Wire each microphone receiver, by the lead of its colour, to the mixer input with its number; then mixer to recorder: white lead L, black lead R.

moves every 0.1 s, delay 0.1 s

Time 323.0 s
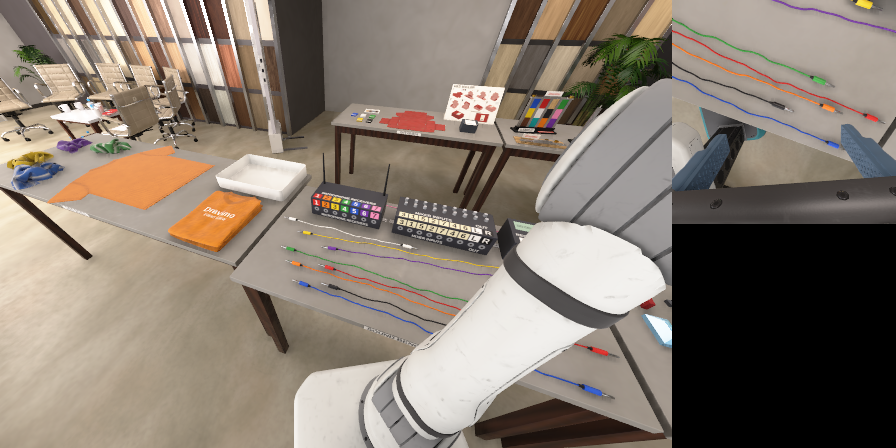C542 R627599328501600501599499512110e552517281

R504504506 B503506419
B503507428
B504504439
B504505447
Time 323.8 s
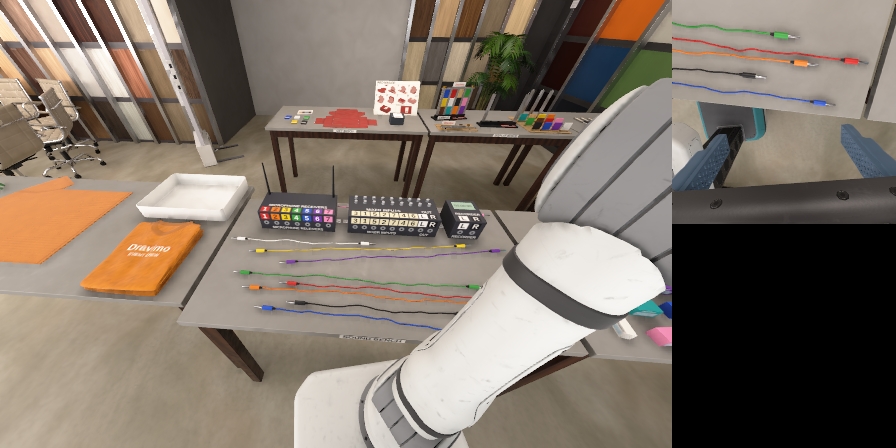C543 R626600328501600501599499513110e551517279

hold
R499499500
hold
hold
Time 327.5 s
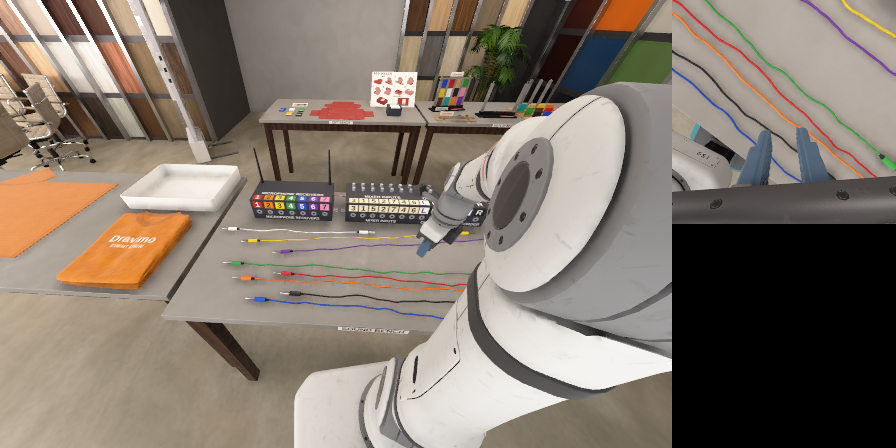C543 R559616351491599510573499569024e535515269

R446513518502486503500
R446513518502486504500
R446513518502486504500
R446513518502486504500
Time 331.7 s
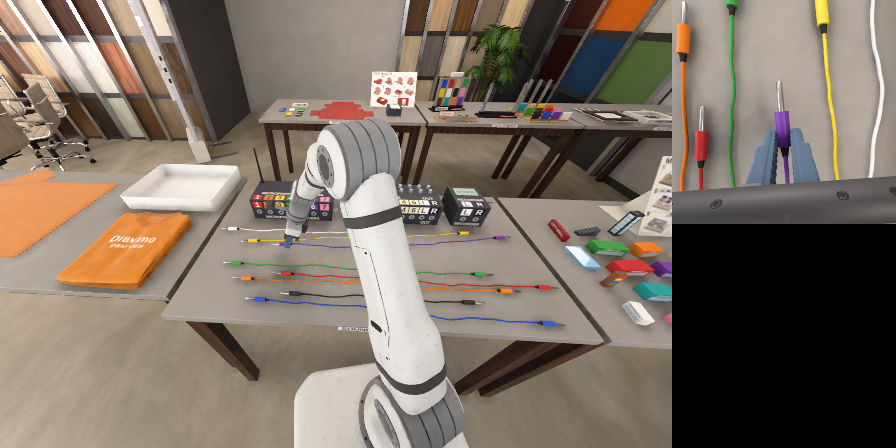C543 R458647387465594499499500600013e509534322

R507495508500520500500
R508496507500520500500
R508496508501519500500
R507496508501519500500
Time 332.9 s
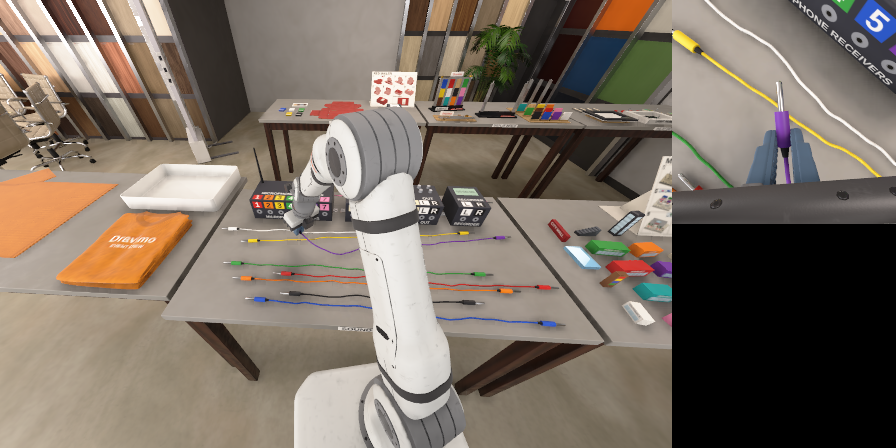C543 R468641396477594526575500566013e512529315

R509496507500520499500
R508496507500520499500
R508497507500520500500
R509496507501520500500
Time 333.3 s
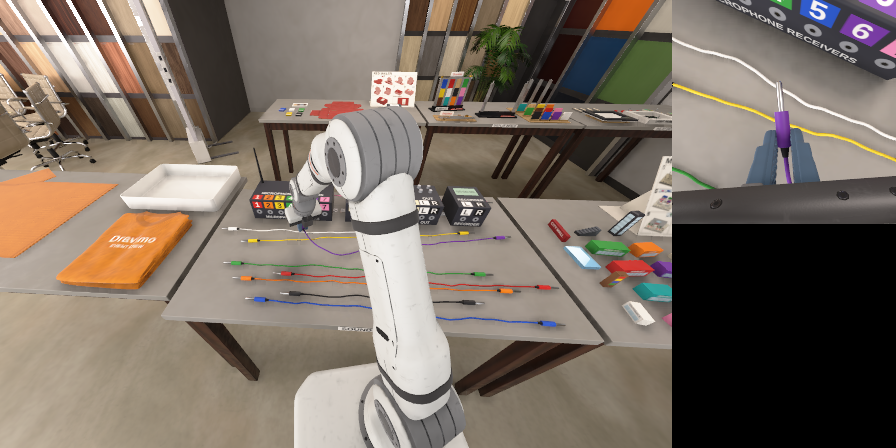C543 R472640399486594531591500542013e512529315

R509496506501519500500
R509496506500519500500
R509498507500519500500
R508505512500517500500
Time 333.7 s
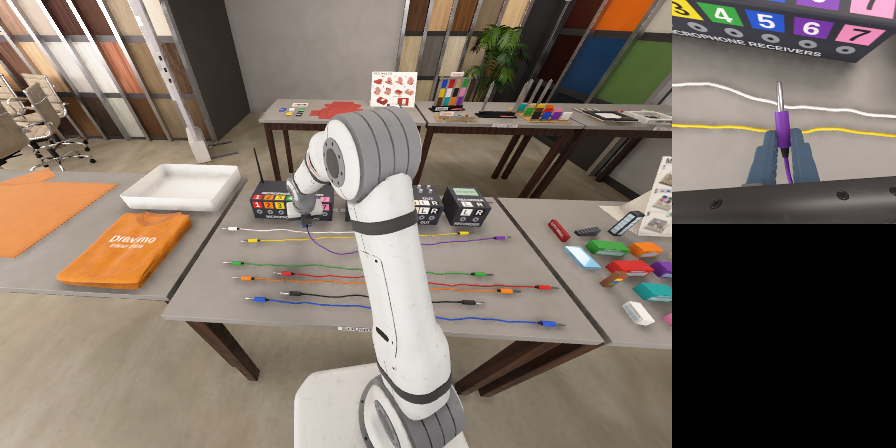C543 R476638403496594534599500512013e511530315

R506513516500514500500
R505520518500508500500
R503520517500503500500
R501513510
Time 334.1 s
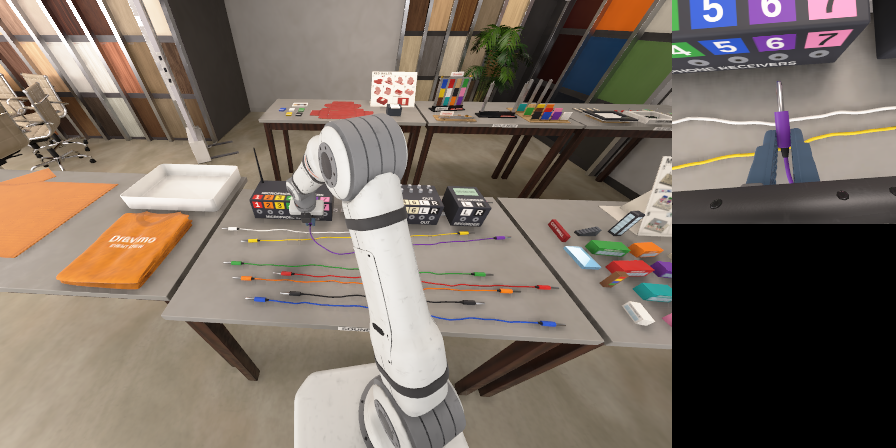C543 R478643408501594534600500496013e509533321

hold
R500500500
hold
hold
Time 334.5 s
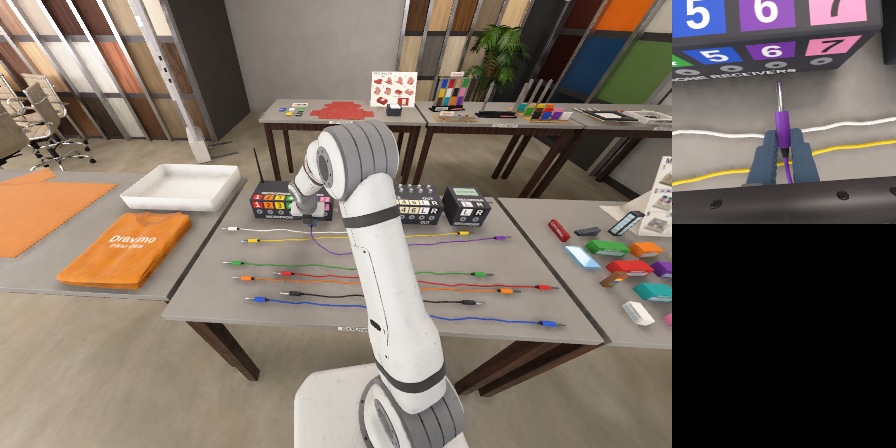C543 R479646411502594534600500495013e508536324

R499501502
R499502505499501500500
R498504507
R499504507500501500500
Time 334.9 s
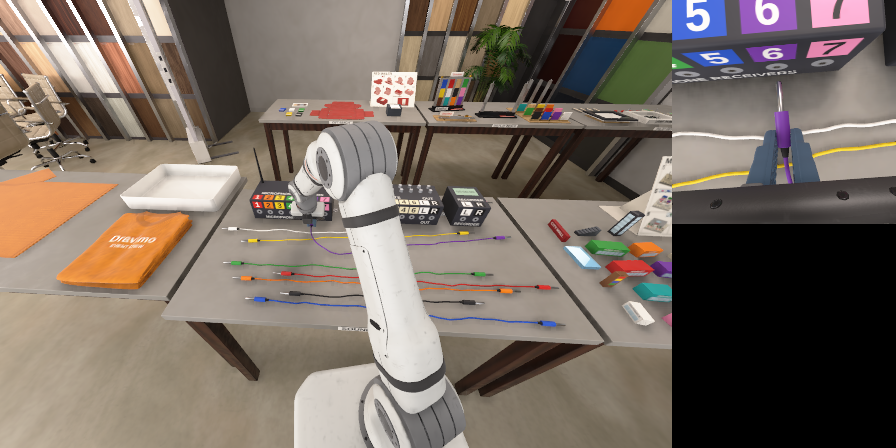C543 R478647412502594534600500495013e508537325

R500502507500501500500
R500500509
R501500511
R501500513
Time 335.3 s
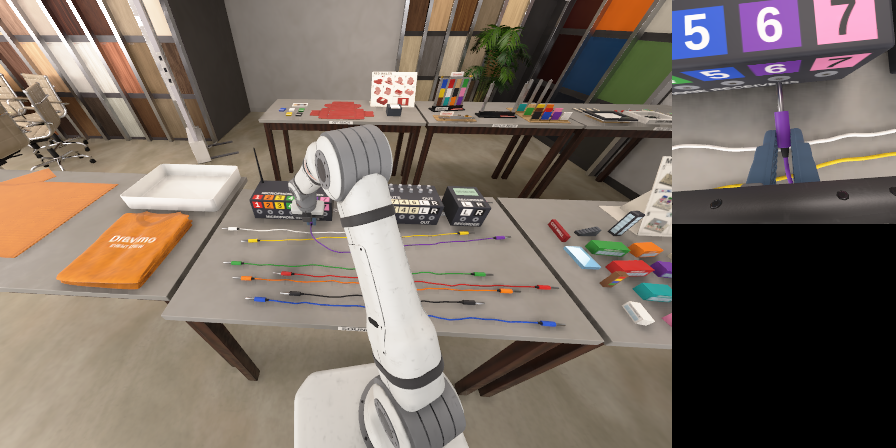C543 R478648416502594533600500493013e507539328

R501499515
R501499515
R501500517
R501499518
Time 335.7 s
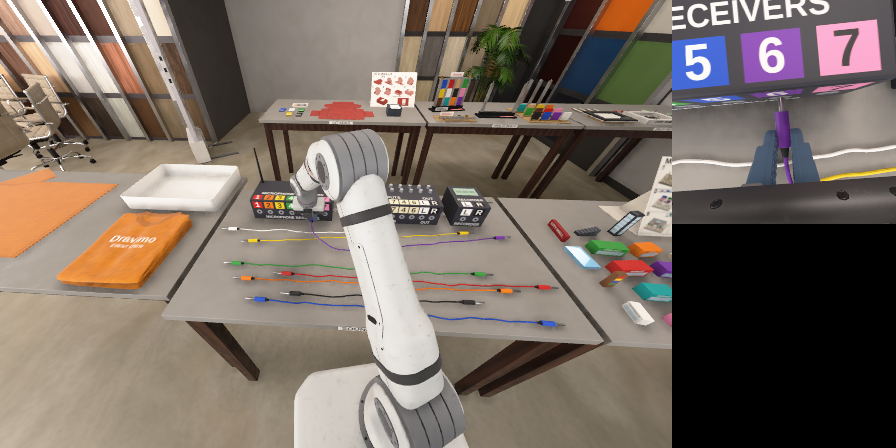C543 R478648420502595532600500493013e507542331

R501499518
R501499516
R501499513
hold
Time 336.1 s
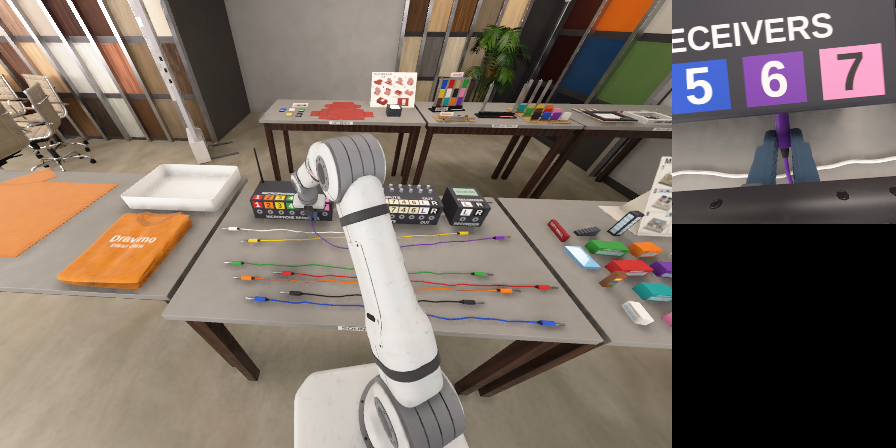C543 R478648424502595531600500493013e507544334

hold
R500499505
R500499499
R500499497
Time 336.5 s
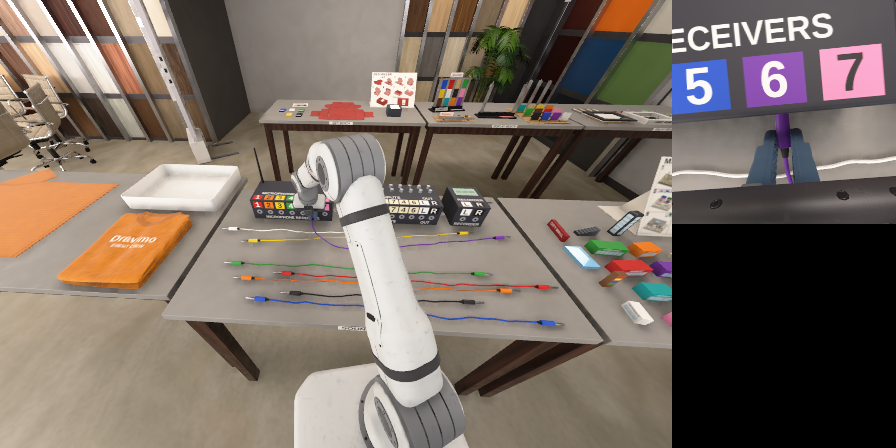C543 R479648424502595531600500493013e507544334

R500498497501500500511
hold
hold
hold
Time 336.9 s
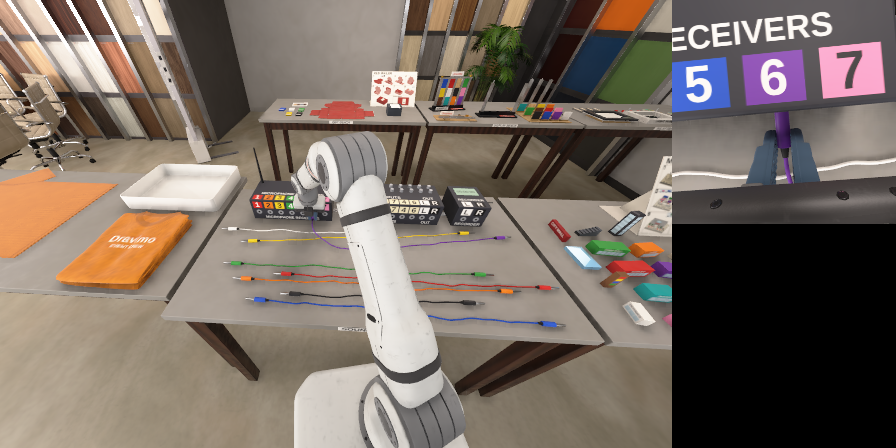C543 R479648423502595533600500493015e507543332

hold
hold
R498482495500499500500
R495466490500496500500
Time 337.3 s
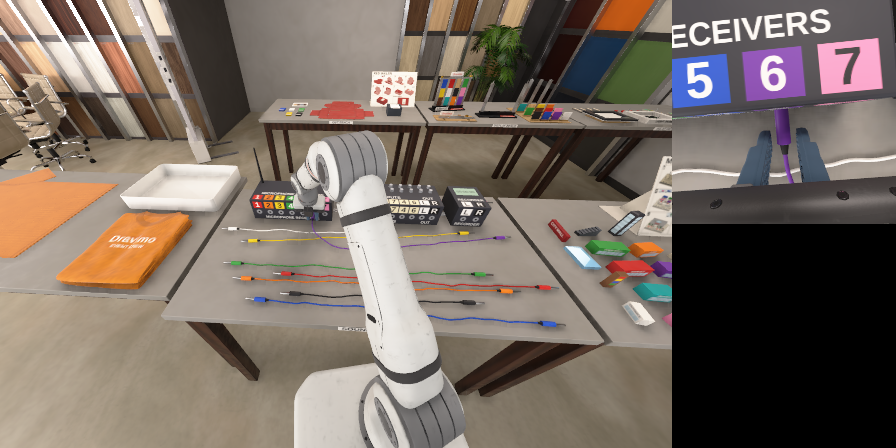C543 R478648422502594533600500493024e507542332

R488469488501490500500
R482485490500484500500
R479497492500482500500
R479500492500481500500
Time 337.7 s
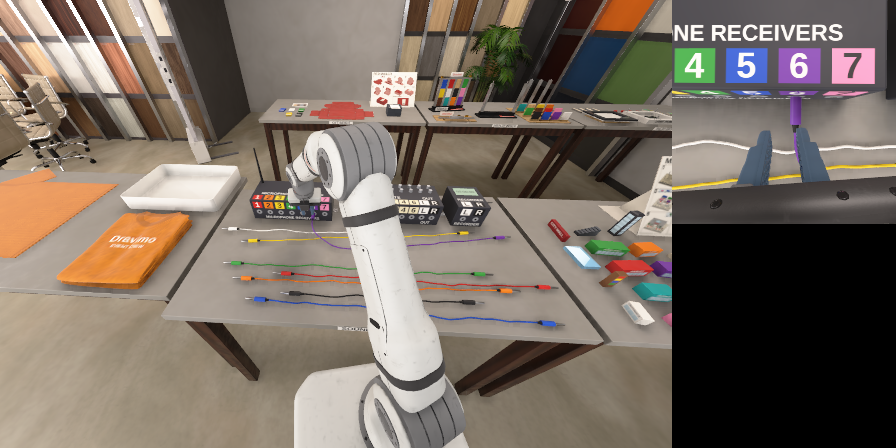C543 R474637418498594533600500507024e508537325

R478501492500481500500
R478501493500481500500
R479502493500481500500
R479501492500481501500
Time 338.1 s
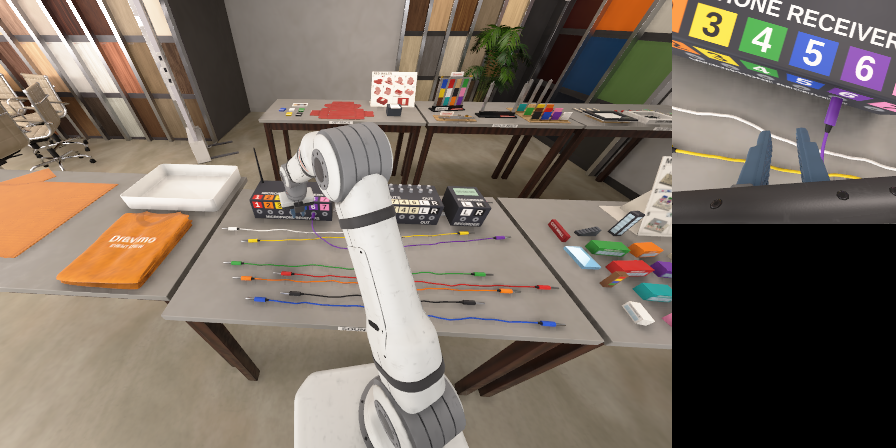C543 R465638415489594532594500534024e506537324

R478501492500481501500
R478501493500481500500
R479502492500481500500
R479502492500481500500
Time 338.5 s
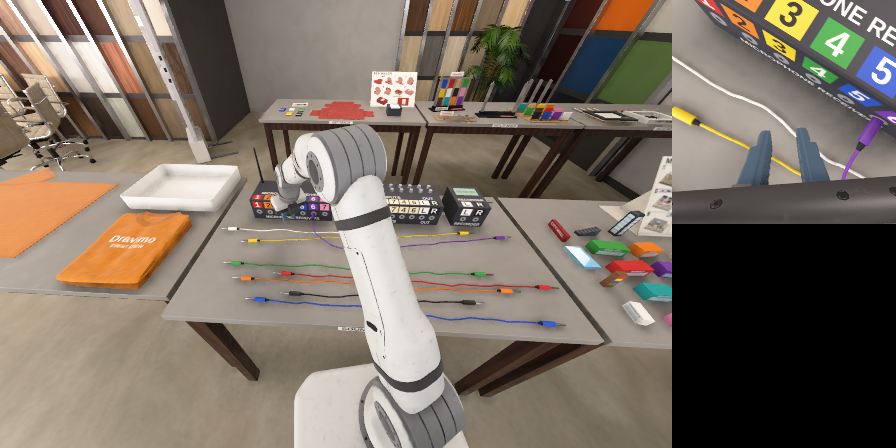C543 R455638412480594527581500559024e504538325

R479501492500480501500
R479501492500480501500
R479501492500481500500
R479501492500481500500
